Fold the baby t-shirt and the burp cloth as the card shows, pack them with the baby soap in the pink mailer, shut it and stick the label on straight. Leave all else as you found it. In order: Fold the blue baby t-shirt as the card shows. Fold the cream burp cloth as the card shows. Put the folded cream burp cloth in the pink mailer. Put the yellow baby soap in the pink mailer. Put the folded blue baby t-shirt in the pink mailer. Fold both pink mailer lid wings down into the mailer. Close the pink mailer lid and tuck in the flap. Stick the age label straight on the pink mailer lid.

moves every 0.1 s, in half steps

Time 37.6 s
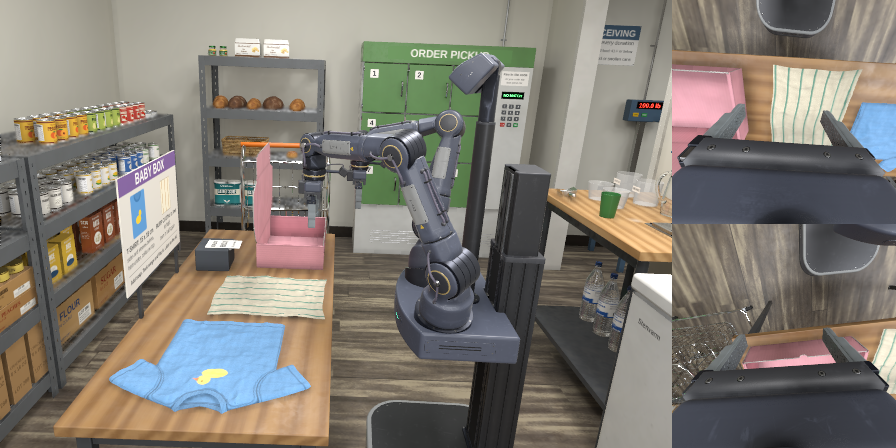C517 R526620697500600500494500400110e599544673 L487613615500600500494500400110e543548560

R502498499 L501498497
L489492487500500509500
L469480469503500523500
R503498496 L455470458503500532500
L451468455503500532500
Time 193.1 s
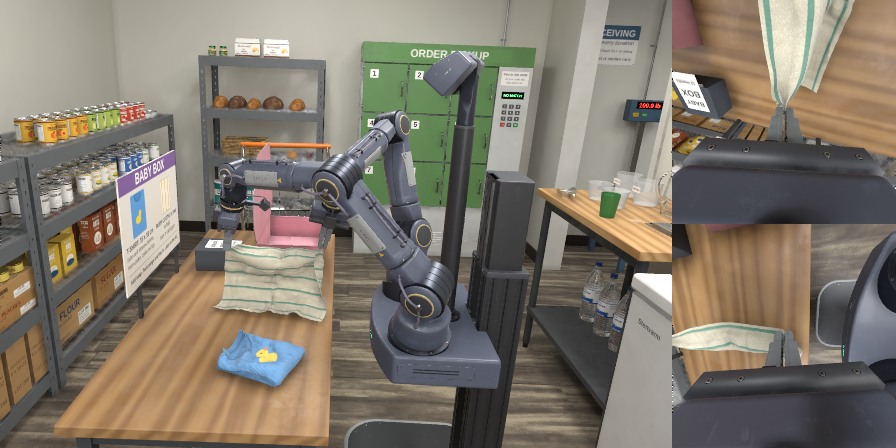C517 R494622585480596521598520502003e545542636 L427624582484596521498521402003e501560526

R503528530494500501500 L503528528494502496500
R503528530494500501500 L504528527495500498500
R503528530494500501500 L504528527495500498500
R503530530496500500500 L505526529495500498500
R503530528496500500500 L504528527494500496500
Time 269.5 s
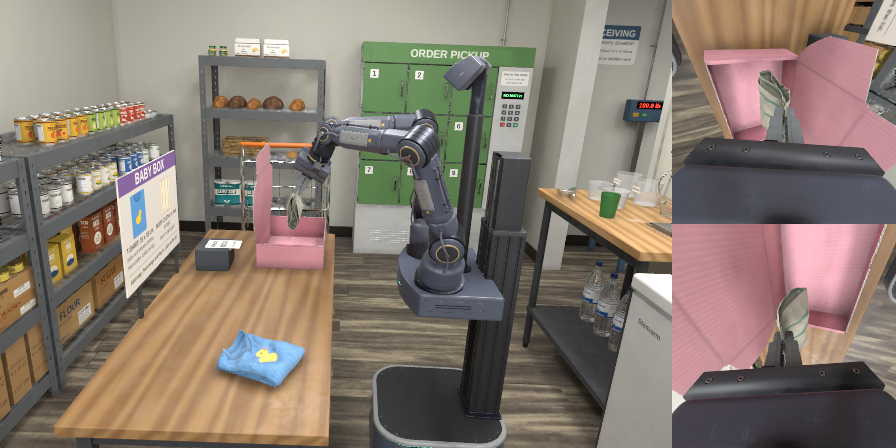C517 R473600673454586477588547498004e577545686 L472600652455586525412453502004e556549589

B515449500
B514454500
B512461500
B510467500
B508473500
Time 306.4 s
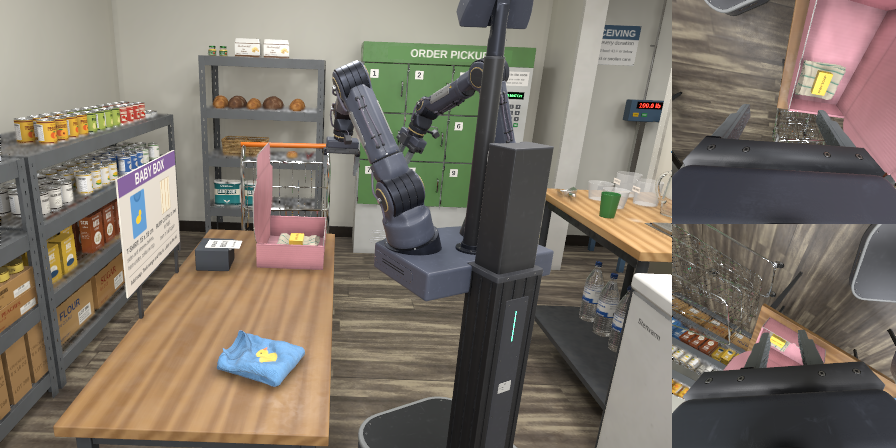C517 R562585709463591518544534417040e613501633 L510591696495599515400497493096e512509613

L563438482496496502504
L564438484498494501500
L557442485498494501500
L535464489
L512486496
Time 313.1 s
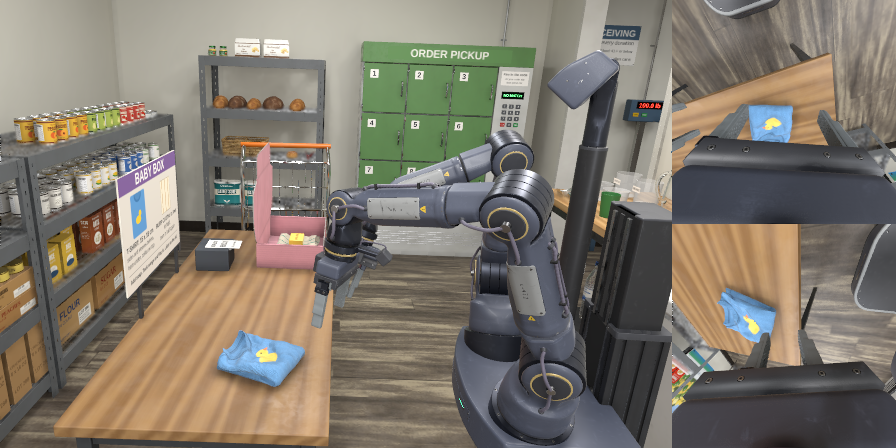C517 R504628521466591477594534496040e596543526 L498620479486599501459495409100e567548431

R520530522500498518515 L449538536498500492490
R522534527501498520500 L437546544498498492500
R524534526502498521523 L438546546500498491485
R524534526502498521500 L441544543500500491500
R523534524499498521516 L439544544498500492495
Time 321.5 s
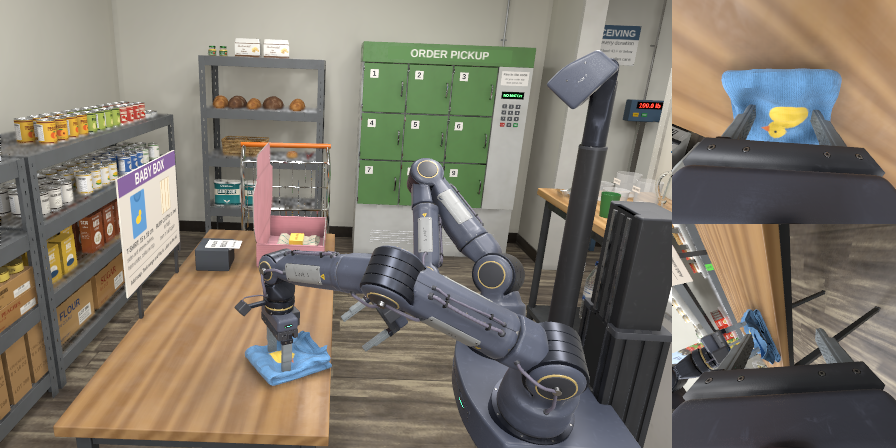C517 R515661531420556477557582499090e567573600 L471663503500600500459500591080e525586449

L504504498500528500500
L504504500500528500500
L504504500500528500500
L504504500500530500500
L504504500500530500500
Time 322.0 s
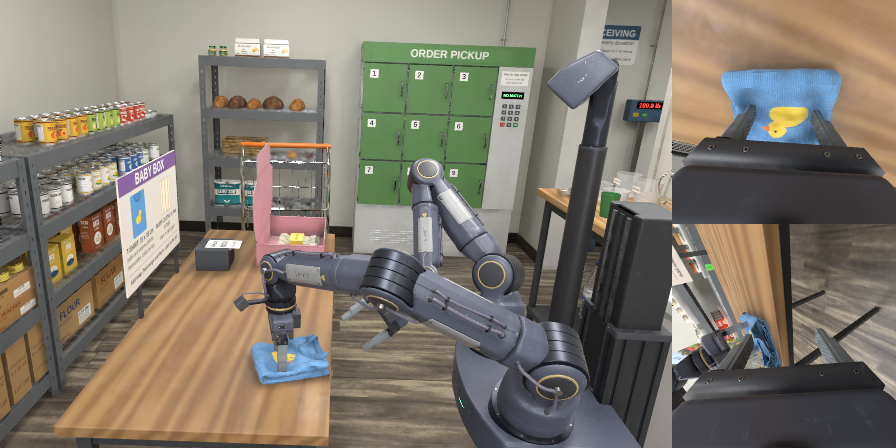C517 R515661531420556477557582499090e567573600 L471663503500600500484500599080e525586448

L504504500500528500500
L506504499500526500500
L513504498500518500500
L519504497
L523504497
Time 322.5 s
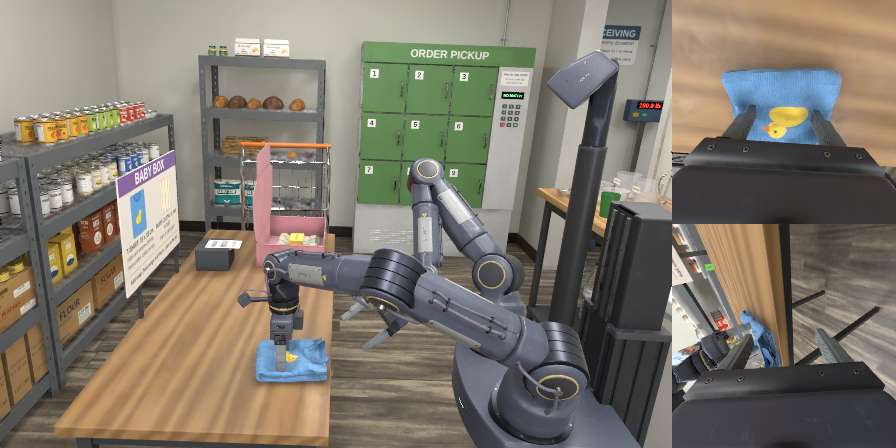C517 R515661531420556477557582499090e567573600 L474663504500600500502500600080e525586447

R502500499 L523504497
L523504497
L524504499e502498490
L524504499e502498490
L523504497e501498493
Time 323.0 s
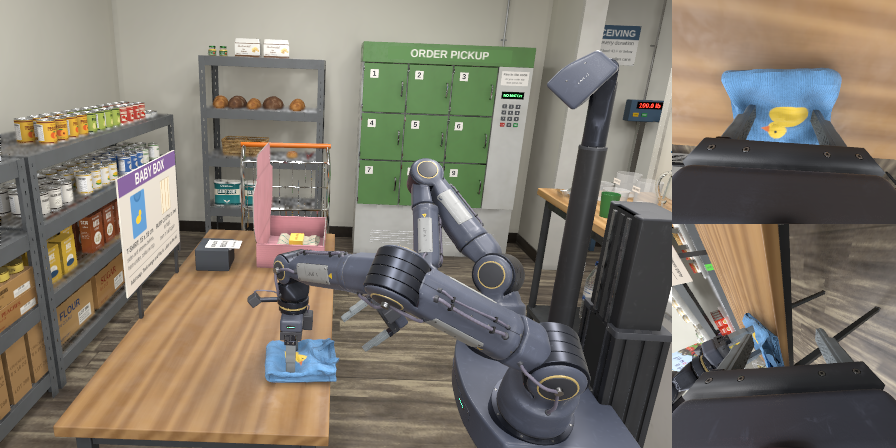C517 R515661531420556477557582499090e566574600 L478663504500600500502500600080e526583444

hold
L508504498
hold
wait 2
L511504499
L519504497
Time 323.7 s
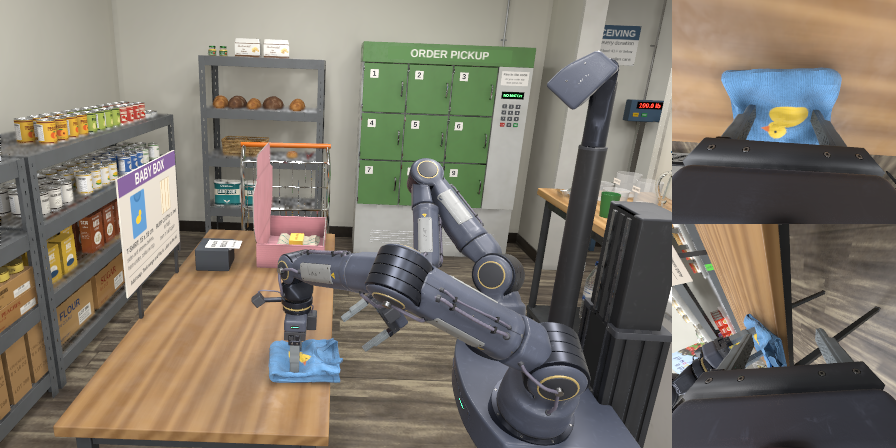C517 R515661531420556477557582499090e567573600 L481663504500600500502500600080e527582443

L521504498
L521504497
L521504497
L520502499
L513494500
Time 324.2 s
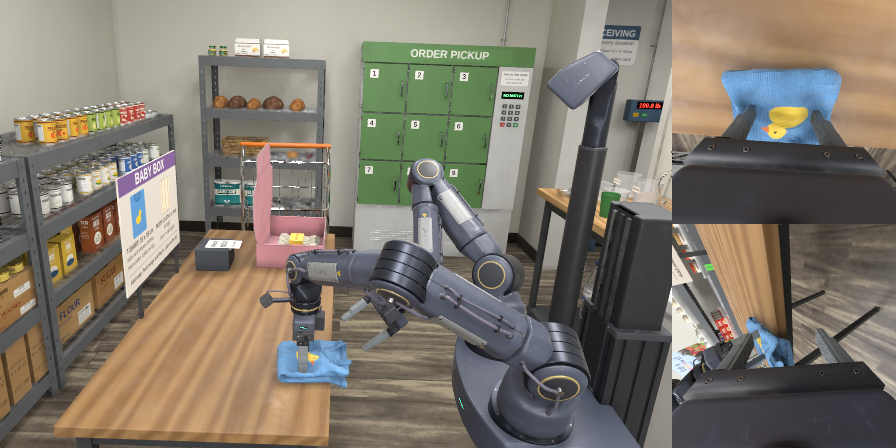C517 R515661531420556477557582499090e567573600 L485663503500600500502500600080e528580442

L508486498
L504480498
L502470499
L502446499
L502426499
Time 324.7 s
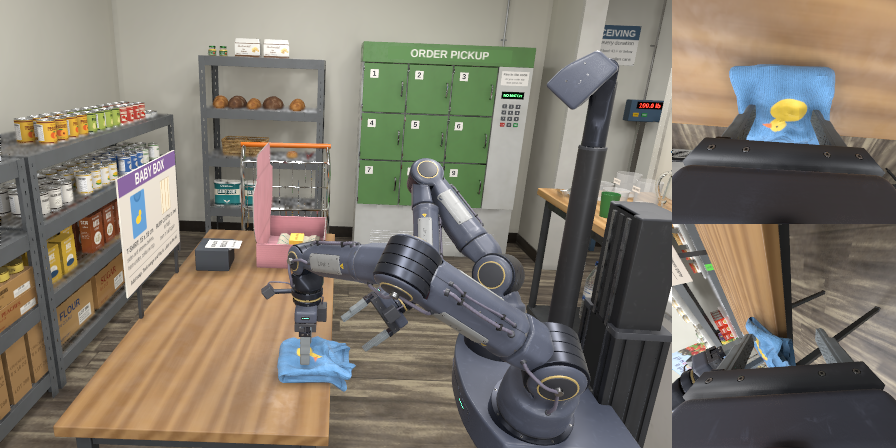C517 R515661531420556477557582499090e567573600 L486655503500600500502500600080e530577441

L502444499
hold
hold
hold
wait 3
L501500497
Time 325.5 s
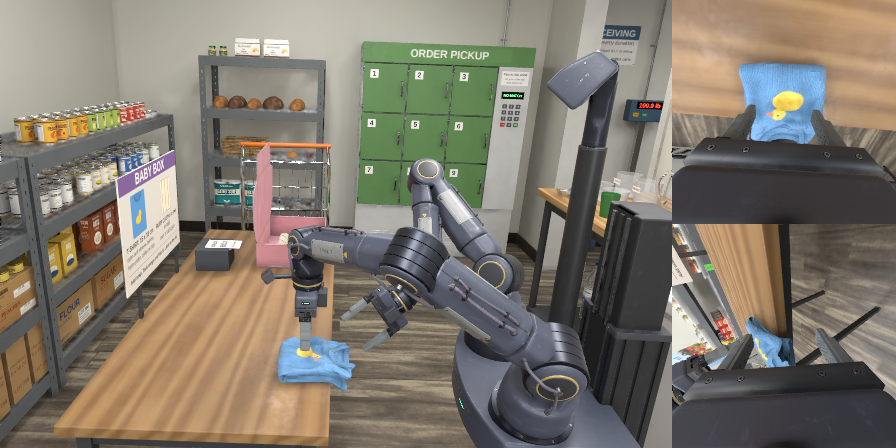C517 R515661531420556477557582499090e567573600 L486649503500600500502500600080e532574441

hold
hold
hold
L508496494505486502500
L513494489510472502503
L513492487511468504500
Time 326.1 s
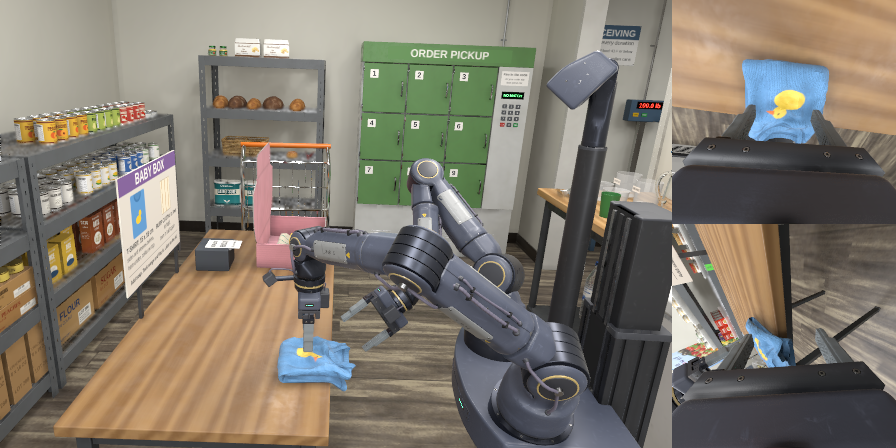C517 R515661531420556477557582499090e567573600 L487648502499600504492496600080e534573438

L513492489511468504505
L513490489513468503500
L512492488513468503507
L513492487511468504500
L514492488511468504500
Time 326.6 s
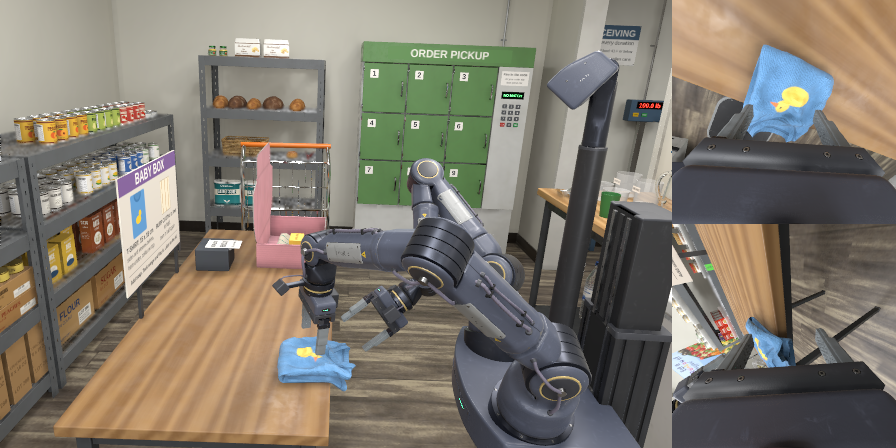C517 R515661531420556477557582499090e567573600 L490646499493599513462485591087e540567431

L513490487513468503500
L512490488513468503503
L512492488513468503500
L512492488512468501500
L512492488510468502500
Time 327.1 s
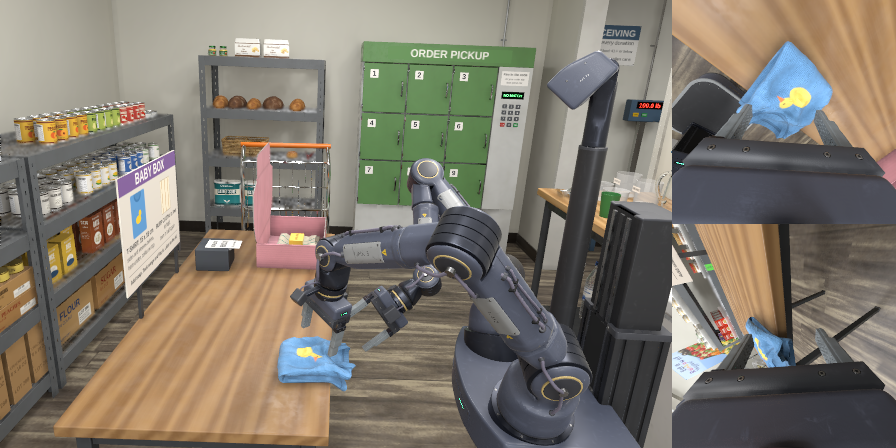C517 R515661531420556477557582499090e567573600 L493645496486597521439475575090e548561426

L513492489511468504503
L514492488511468504500
L513492485511468504500
L512490488513468503500
L512490488513468503504
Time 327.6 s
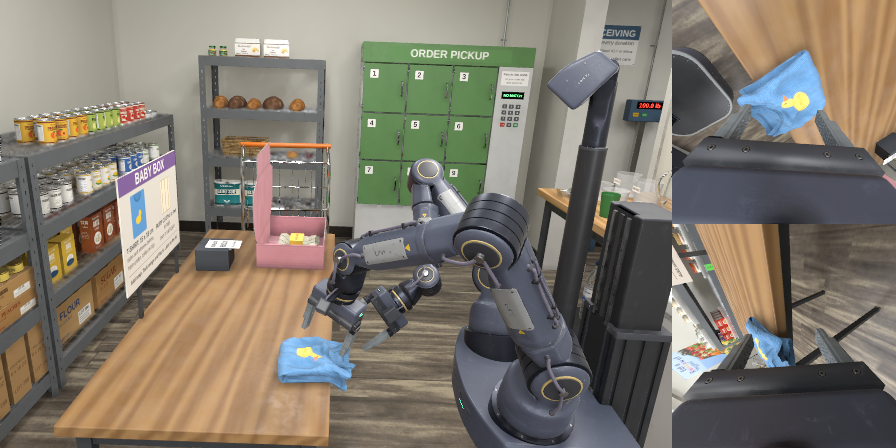C517 R515661531420556477557582499090e567573600 L496642493475593525419466547093e557555424

L511492486511468504500
L511492486511468504500
L512490488513468503500
R501498497 L513490485513468503503
R502498490 L513492485511468504500
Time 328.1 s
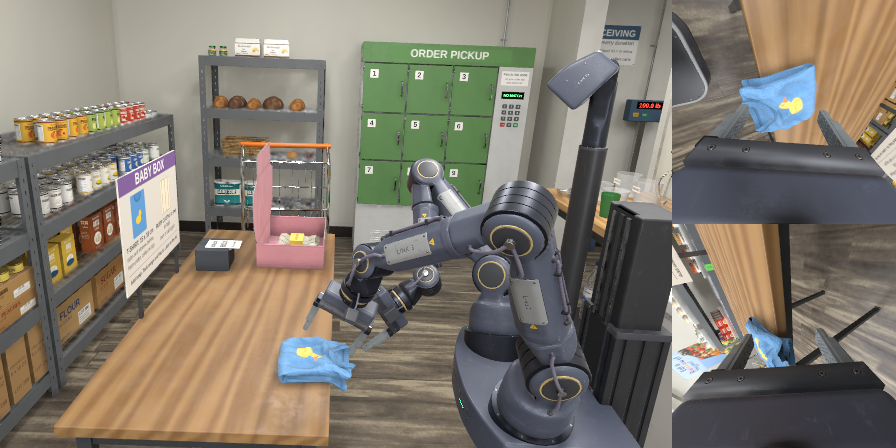C517 R515661531420556477557582499090e566573600 L499640489464590526410459516100e567550423

R502496481500500500503 L513494487509470505500
R501496475 L526504489506482513500
R503496474500500500505 L539514494503494523500
R503496479 L541516497502500526500
R502496481 L538514499501500524500
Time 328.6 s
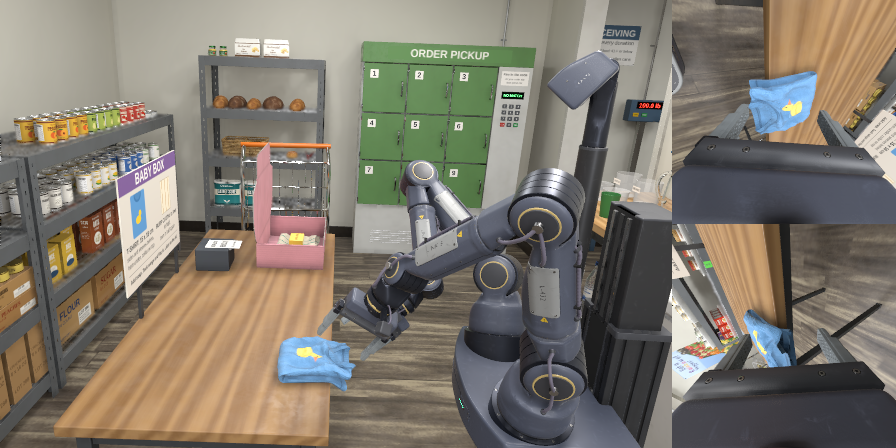C517 R515660525420556477557582499095e561574596 L506642487448582525416446502100e577545426

R502496481 L535516498499500521500
R502496481 L535516498501500520500
R502496481 L535514498502500521500
R502496481500500500503 L527522500500498522500
R503496479 L512540505501498524500e417520530
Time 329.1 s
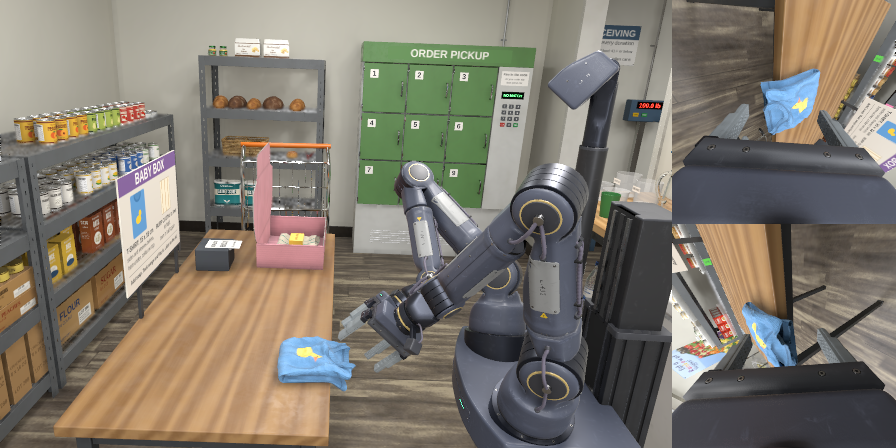C517 R515659520420556477558582499095e557575592 L515647487433570525428430502100e576545429

R502496477500500500505 L501552511502500526500
R501498475 L499552512502502526500
R501496479 L503540510502502521500
L503516505
hold
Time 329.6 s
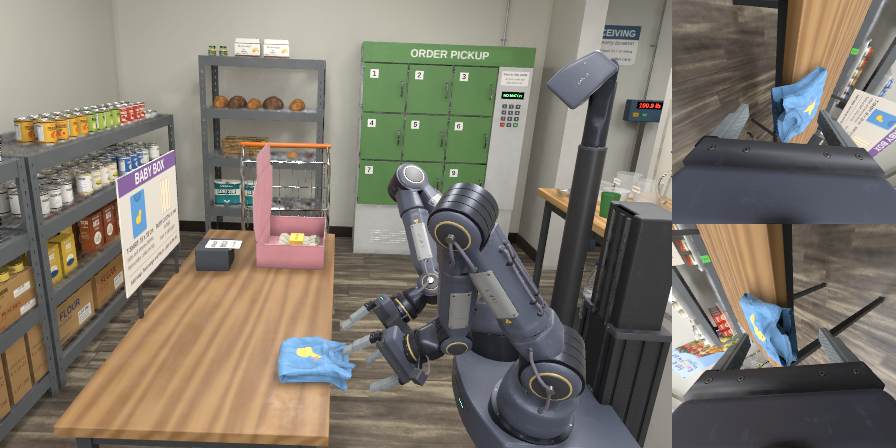C517 R515659515420556477558582499100e552575587 L515659489421556526442418501100e550556441

L502498499
hold
hold
hold
R491508500501500502503 L491506500500500500503
R482516500501500502506 L480516501500500500505
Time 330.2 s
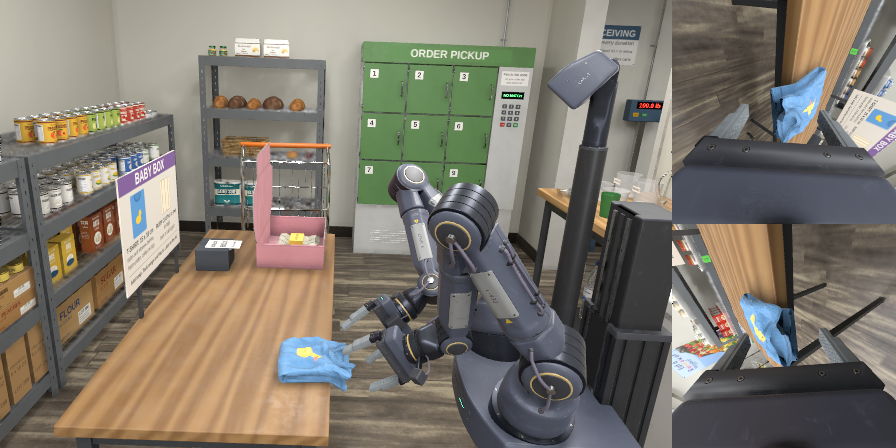C517 R514659515420556477557582499100e552576587 L515659489421556526443418501100e550556441

R478518500 L475520503
R480516501500500500508 L477518503501500502508
R482516500 L479516502
R478516500 L477514503
R475510499 L474510502
